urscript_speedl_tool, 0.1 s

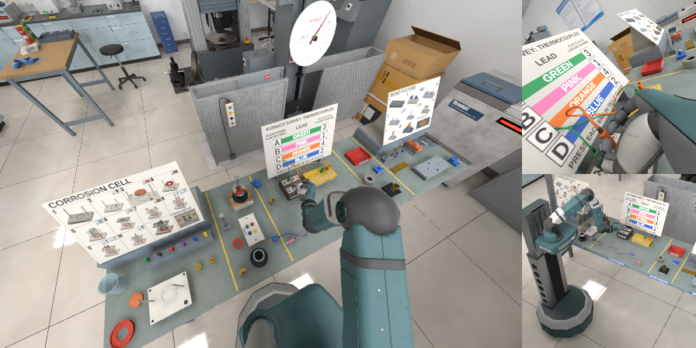R 171 711 451, -57 34 75, 81 7 58, 2, tips 17 34 107, 19 56 108, 6 45 62. Base. Head 65 55. Camera 848, 0 82 57, 100 0 0

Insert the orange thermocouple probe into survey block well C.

speedl(in_tool([-0.068, 0.006, 0.052, -0.02, 0.04, -0.21]), a=5)
rq_move(255)
set_thumb([0.013, 0.002, -0.008])
set_index([0.000, 0.000, 0.000])
set_middle([0.000, 0.000, 0.000])
set_base([0.000, 0.000, 0.00])
set_head([0.00, 0.00])
